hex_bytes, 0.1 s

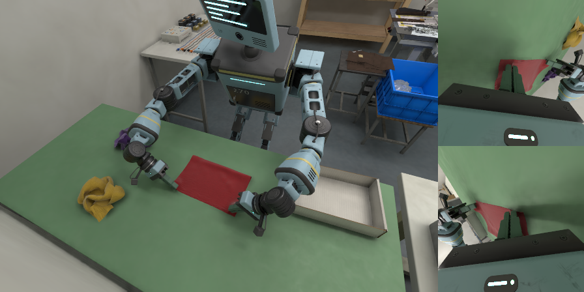R -223 729 457, 66 68 -33, -61 73 31, 2. L 14 730 351, -68 69 24, -65 -72 23, 2. Base. Camera 751, -4 73 68, 100 5 0

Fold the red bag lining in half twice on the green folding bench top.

8027FC7E8800800800D6C7FB80C7EE800800800D69800800800
